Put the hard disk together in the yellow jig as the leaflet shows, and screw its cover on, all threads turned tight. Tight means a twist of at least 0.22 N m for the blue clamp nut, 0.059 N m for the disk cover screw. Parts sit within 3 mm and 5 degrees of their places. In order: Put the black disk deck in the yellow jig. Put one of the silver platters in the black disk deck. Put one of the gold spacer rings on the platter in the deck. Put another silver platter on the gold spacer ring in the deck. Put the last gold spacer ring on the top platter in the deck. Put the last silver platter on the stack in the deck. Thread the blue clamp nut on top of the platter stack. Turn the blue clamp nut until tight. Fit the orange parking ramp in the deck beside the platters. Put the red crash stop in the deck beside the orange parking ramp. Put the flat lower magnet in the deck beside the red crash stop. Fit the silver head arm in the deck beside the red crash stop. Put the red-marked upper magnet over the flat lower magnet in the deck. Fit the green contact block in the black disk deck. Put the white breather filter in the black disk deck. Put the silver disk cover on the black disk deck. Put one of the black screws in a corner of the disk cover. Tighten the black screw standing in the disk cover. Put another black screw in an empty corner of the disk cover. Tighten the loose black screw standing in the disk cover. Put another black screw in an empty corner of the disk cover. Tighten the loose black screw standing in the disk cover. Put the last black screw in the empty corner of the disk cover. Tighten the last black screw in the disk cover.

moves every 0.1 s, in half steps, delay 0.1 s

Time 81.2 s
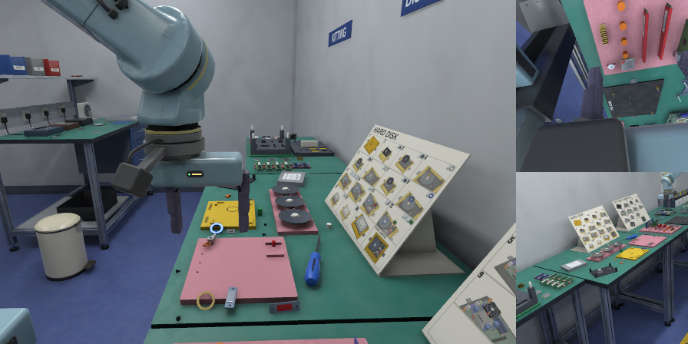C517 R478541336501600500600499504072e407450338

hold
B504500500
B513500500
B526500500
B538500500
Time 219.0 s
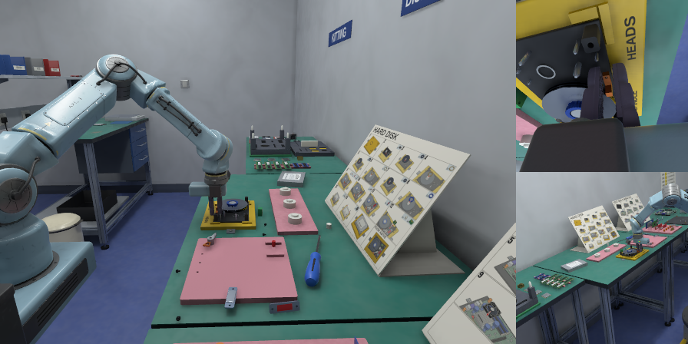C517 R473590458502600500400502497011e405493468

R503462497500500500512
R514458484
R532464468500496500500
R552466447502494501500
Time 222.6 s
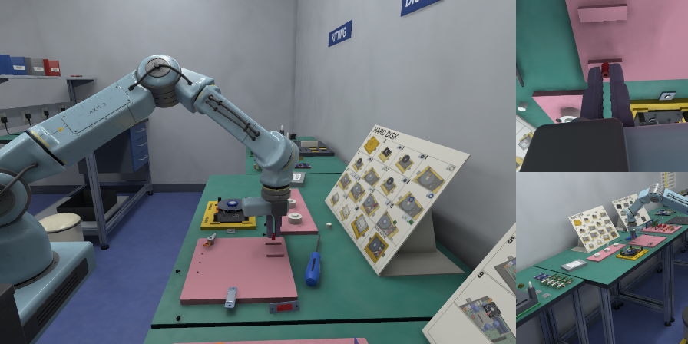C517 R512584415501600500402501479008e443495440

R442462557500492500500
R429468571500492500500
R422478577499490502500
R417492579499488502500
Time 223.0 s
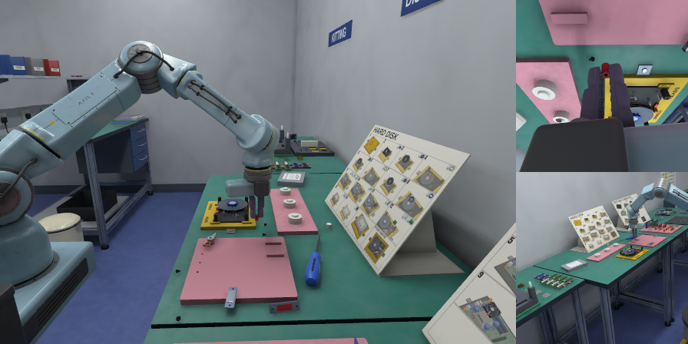C517 R503577425502600499403502475008e430487447

R420506576499488502500
R422518577500490500500
R426528572500492500500
R440528556499492502500
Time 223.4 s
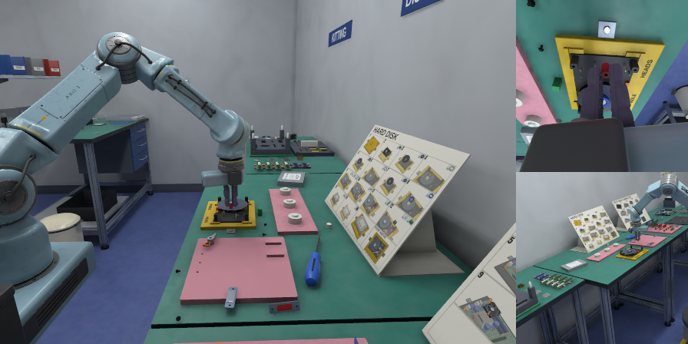C517 R483576444502600499406501466008e414482454

R459524538
R480514520500498500500
R492506507
hold
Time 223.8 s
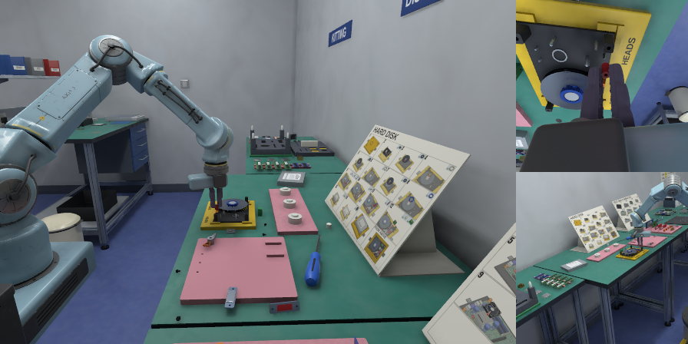C517 R473581453501600499407501463008e407483459

hold
R502506501
R504512502502500501500
R504516502
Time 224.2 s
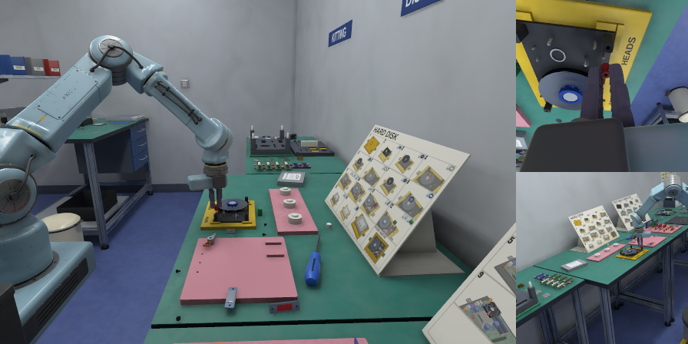C517 R473582453501600499407501463008e407483459

R502514501
R500508500501500498500
R500504500
hold
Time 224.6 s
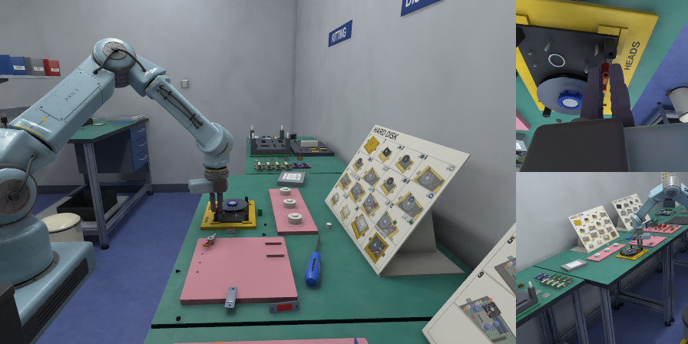C517 R474585453502600500407502463008e408484460

hold
R500502500
R500506500
R502508501
R500510500
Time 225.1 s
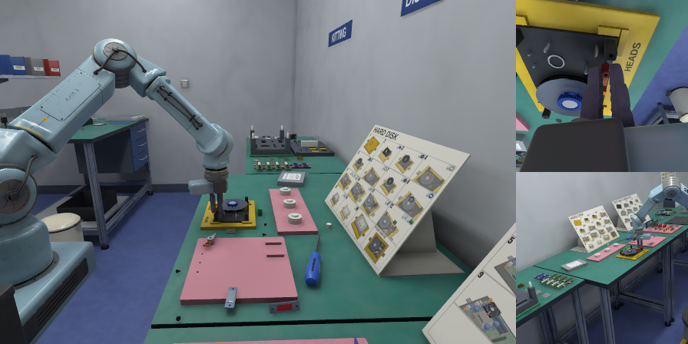C517 R474586453502600500407502462008e408485460

R500512500
R500512500
R500508500
hold
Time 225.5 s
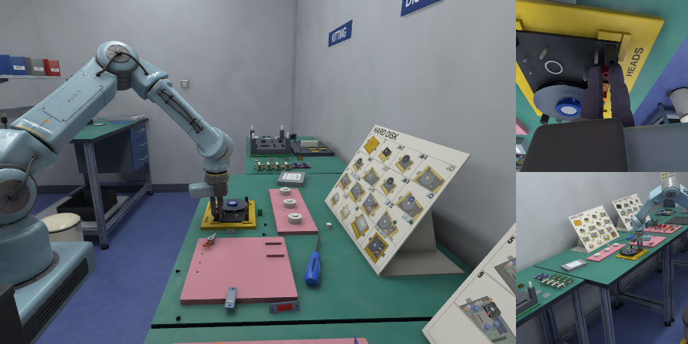C517 R474588453502600500407502463008e409486460

hold
R502502501500500500510
R502500501500500500505
hold
hold
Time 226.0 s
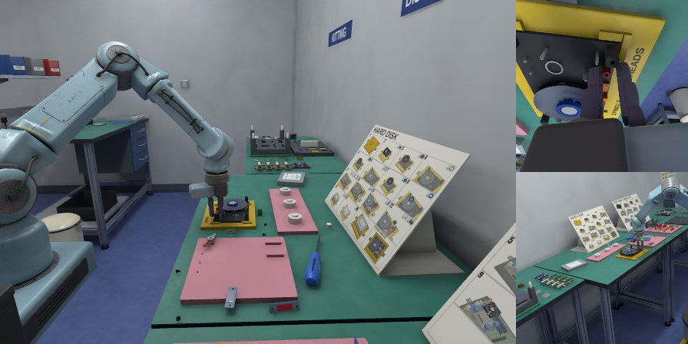C517 R474588453502600500407501463013e410486461

hold
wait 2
R500488500
R502476496500500500518
R505470478500502500500
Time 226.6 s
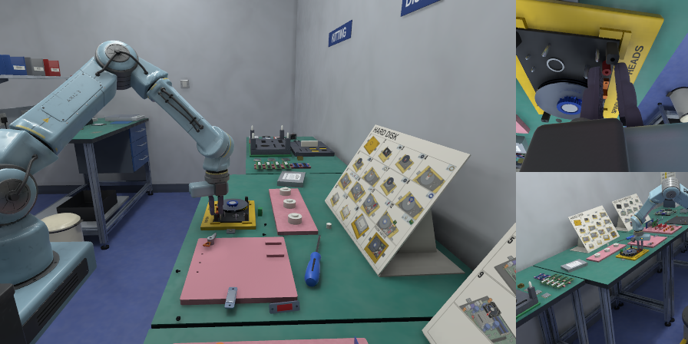C517 R474587453502600500407502463013e409486460

R511472455500506500500
R519472423500512500500e519480471
R523474399500514500500
R525476384500516500500
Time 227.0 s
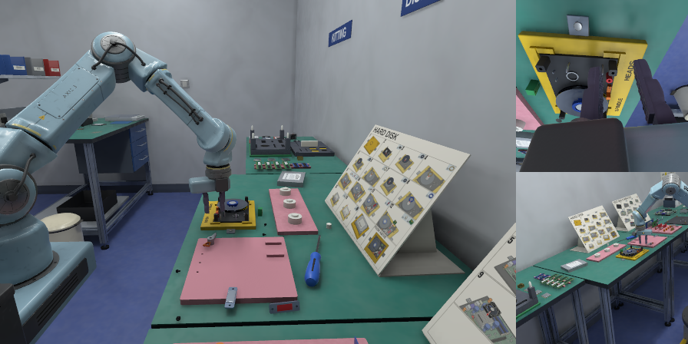C517 R477580441502600500405502468031e411481456

R528478379500518500500
R528482379500518500500
R527490381500518500500
R527502381500518500500
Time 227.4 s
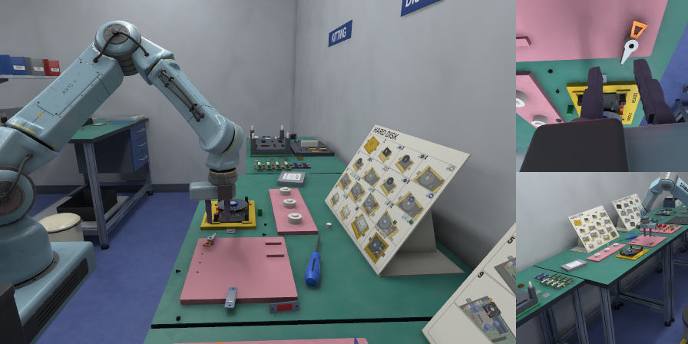C517 R483576414502600500402502481031e421477444

R527512381500516500500
R527520381500516500500
R527522381500518500500
R527526390500516500500
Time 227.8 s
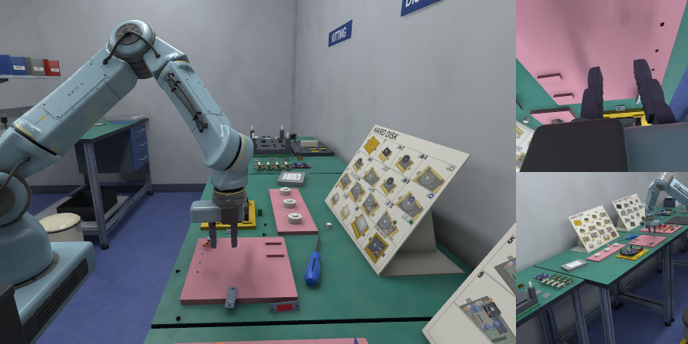C517 R489579388502600500400502494031e435479432

R522528402500514500500
R517530429498510499500
R509528456
R505518480500502500500
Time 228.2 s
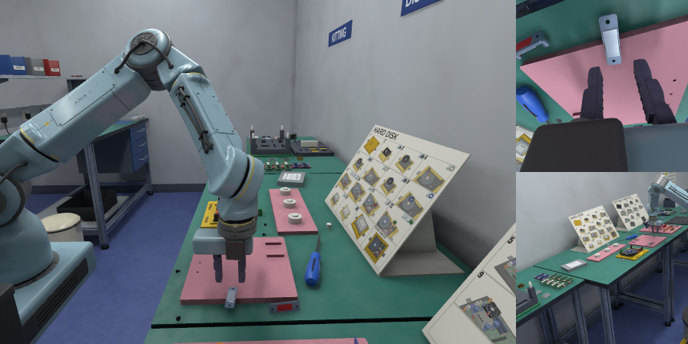C517 R493584371501600500400501502031e448485420

hold
R500500500
hold
R500502500500500500493
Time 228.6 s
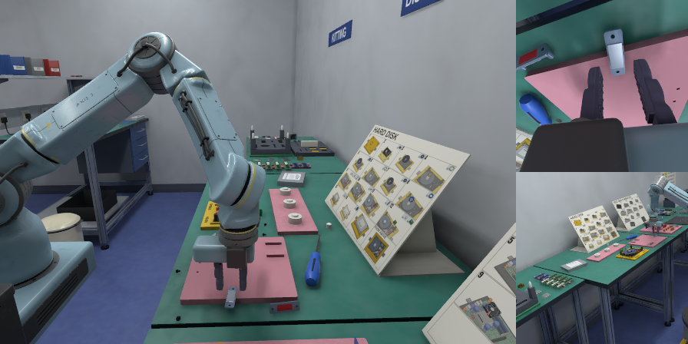C517 R494586368501600500400501503031e450487418

R495512498498502499500
R489520495497506501500
R490522498
R496520498500502500496
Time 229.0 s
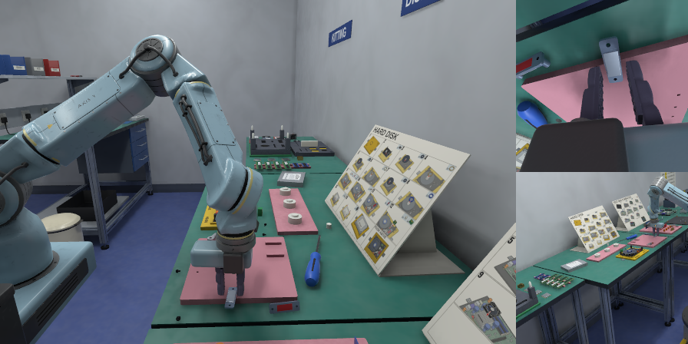C517 R493589367501600499400501505024e451488418

R498512499
R497504501
hold
hold
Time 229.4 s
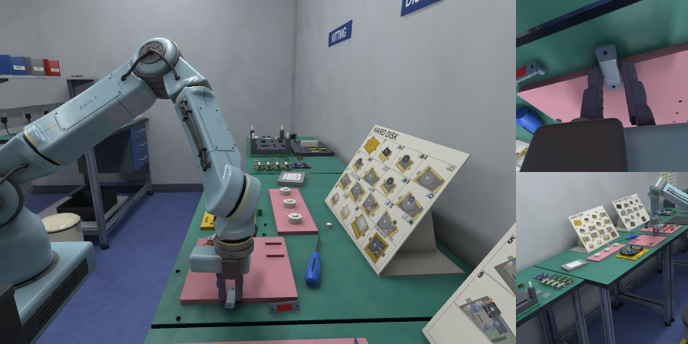C517 R492591367501600499400501506020e452489418

R500500500500500500480
hold
R500500500
hold
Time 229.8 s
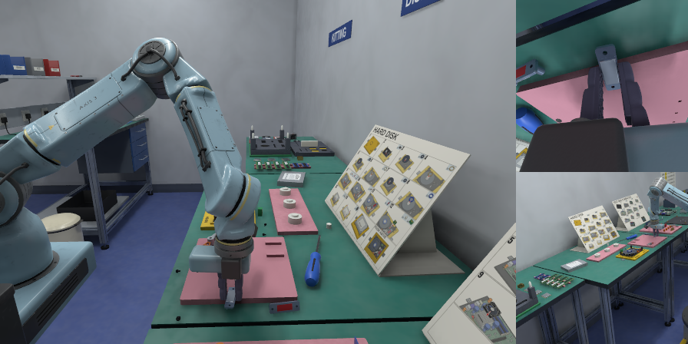C517 R492591367501600499400501506016e452489418

hold
hold
R500484500
R499470502500498500500
R497462516500494500500
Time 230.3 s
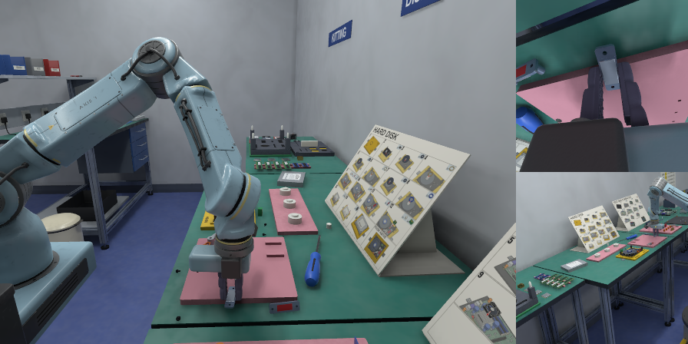C517 R492590367501600499400501506016e451489418

R495462535500486500500
R491462564500468500500
R489466587499450502500e446464542
R488472604499440502500e443466545
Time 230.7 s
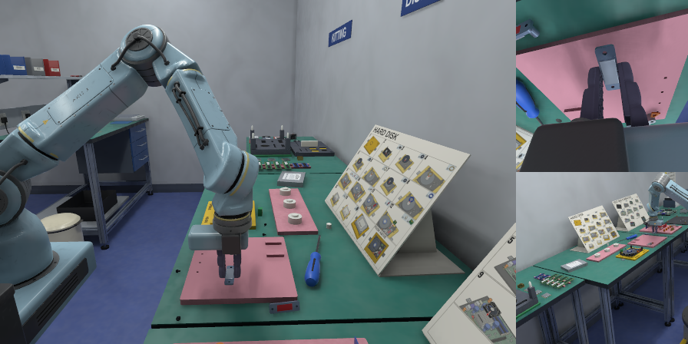C517 R491582375501600499400501493016e444482422

R484476613500434500500e441466539
R483480615500432500500e441468533
R485484616500432500500e448476529
R486494614499432502500
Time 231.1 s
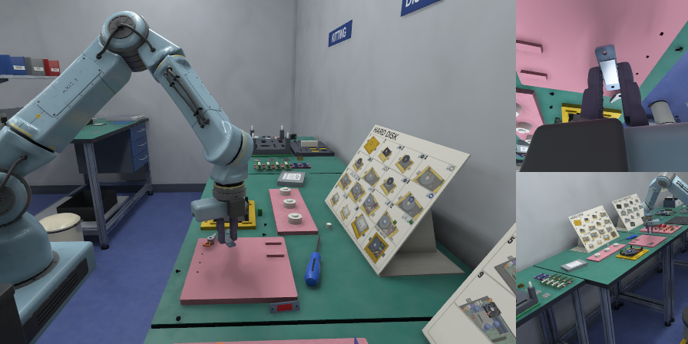C517 R487577399501600499415500447016e431474430

R483504615499430502500
R486514614502432501500
R486518614502432501500
R484520613500434500500
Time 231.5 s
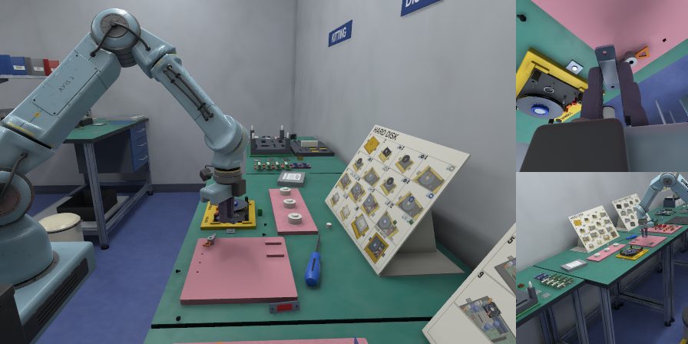C517 R484577424501600499452499412016e423473436

R484522609500438500500
R489522587500450500500
R493520560502466501500
R494512532502482501500
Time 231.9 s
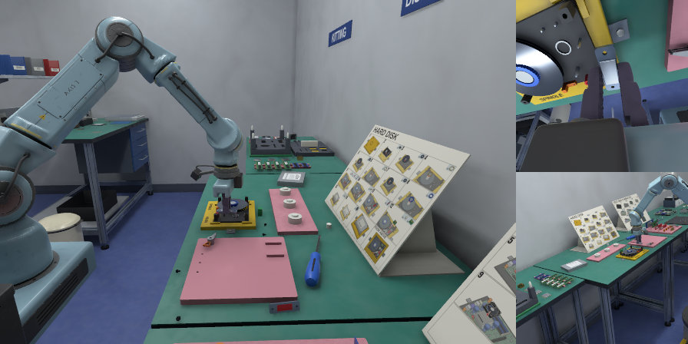C517 R481582447501600498496498400016e421476443

hold
hold
hold
R502502501
R504504502
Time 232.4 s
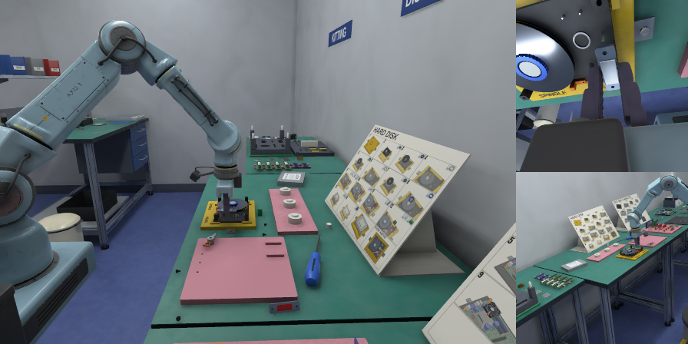C517 R480583451500600499504499400016e421477444

R504508502501500498500
R504510502
R502510501
R502508501
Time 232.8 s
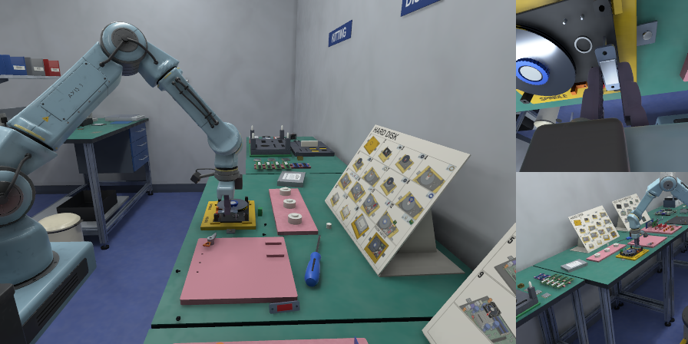C517 R481585451501600500504500400016e422478444

R500508500
R500510500
R500512500
R500510500
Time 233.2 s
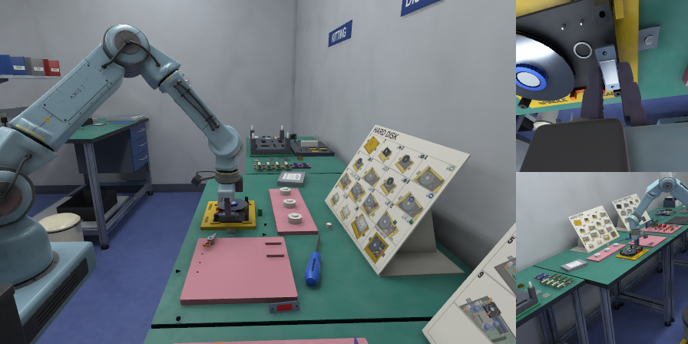C517 R481587451501600500504499400016e423479445

R500510500
R500510500
R500510500
R500508500
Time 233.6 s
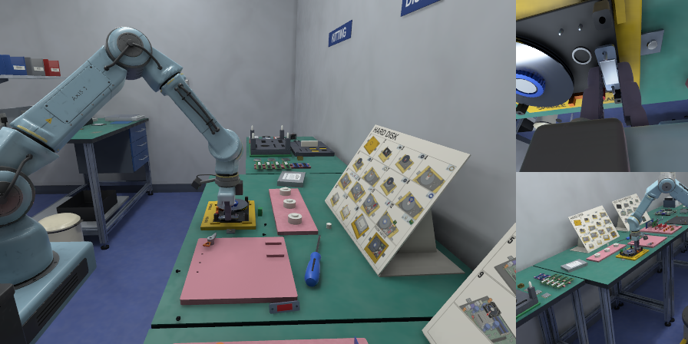C517 R481589451501600500504499400016e424480445

R500506500
hold
R500500500
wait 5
R499500502500500500510
R501500503500500500505
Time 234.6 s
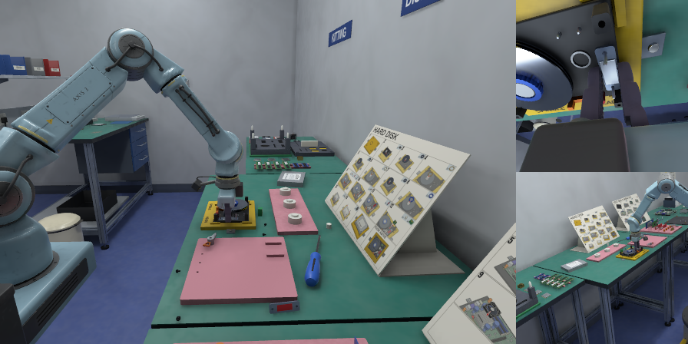C517 R481590451501600500504499400016e424481445

hold
R500500500
hold
hold
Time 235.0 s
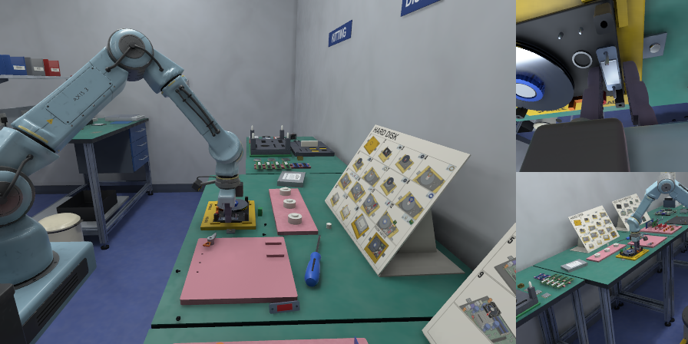C517 R481590451501600500504499400021e424481446

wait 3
R500490500
R500478500
R500474500
R501476498500500500510
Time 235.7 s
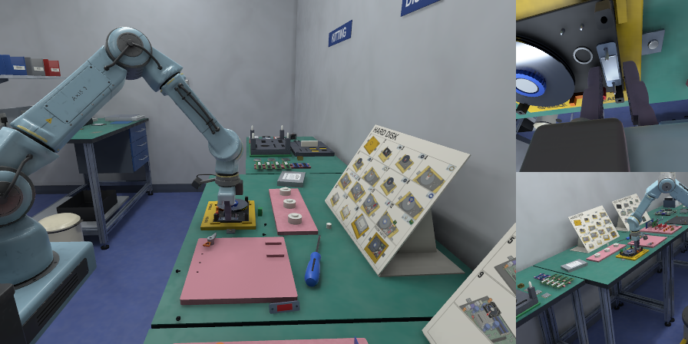C517 R481588452501600500504500400021e423479445

R500476491500510500500
R497476481500524500500
R495480472500540500500
R494484464500554500500
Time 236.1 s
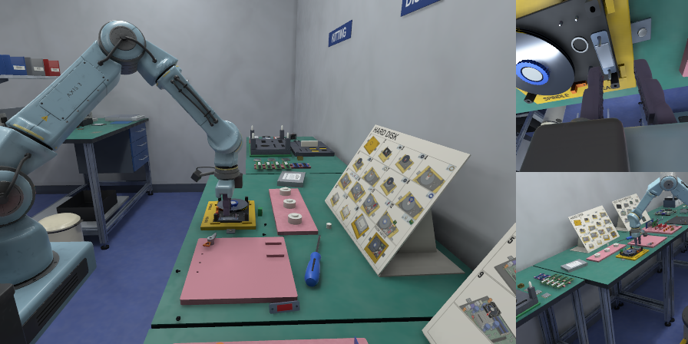C517 R481583449501600500495500400031e421476444

R494488460500562500500
R494490460500564500500
R496490461500566500500
R496492461500566500500
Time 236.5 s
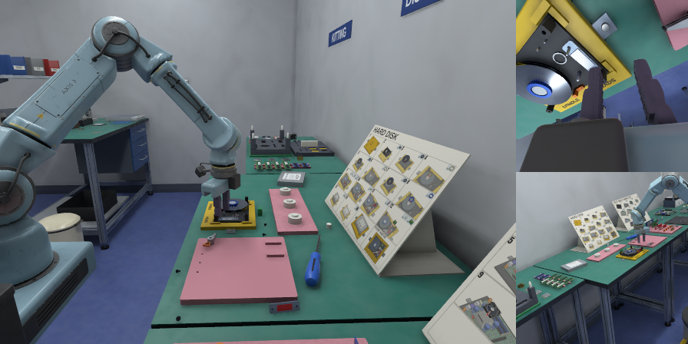C517 R480580441502600500453500412031e418475444

R494496460500566500500
R493500462500564500500
R494504460500566500500
R494508460499566502500
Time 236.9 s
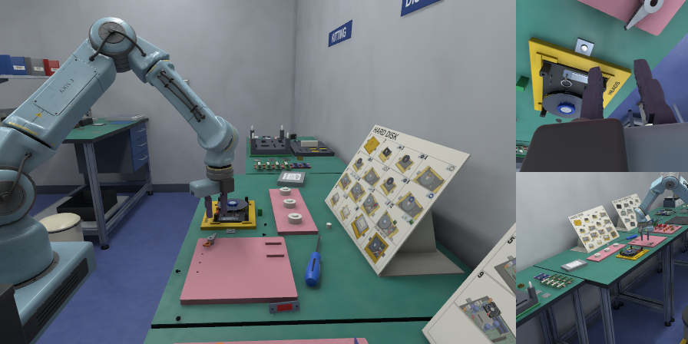C517 R479579433502600500416501445031e416475446

R494510460499566502500
R496512461500564500500
R494514460500562500500
R495512463500558500500
